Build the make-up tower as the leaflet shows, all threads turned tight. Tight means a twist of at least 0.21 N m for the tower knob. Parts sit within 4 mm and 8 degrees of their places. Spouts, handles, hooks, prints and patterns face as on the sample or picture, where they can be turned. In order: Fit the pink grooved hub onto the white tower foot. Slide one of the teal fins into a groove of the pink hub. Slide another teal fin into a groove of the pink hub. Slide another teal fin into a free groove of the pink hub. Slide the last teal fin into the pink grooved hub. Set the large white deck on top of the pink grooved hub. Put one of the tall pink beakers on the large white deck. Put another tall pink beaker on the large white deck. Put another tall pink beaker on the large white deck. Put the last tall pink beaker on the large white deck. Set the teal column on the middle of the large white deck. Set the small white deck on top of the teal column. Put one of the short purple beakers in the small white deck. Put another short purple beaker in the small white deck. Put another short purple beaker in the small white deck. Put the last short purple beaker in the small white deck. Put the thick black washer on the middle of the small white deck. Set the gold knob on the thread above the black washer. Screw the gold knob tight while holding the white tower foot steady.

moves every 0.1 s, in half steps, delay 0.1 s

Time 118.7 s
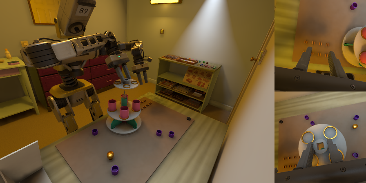C527 R490565406545581464437500422033e420529370 L517590458529591470428500431040e503543547

R496534505
R500516503
hold
hold
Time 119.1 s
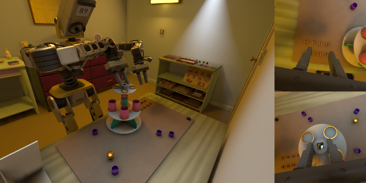C527 R488572408544582463435500424033e421533371 L517590458529591470428500431040e503543547

hold
R500514500500502500500
R500528500
R500534500
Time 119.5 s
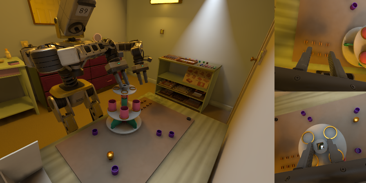C527 R489574408543582462435500424033e421533371 L517590458529591470428500431040e503543547

R500532500
R499526498
R500518500
R500520500
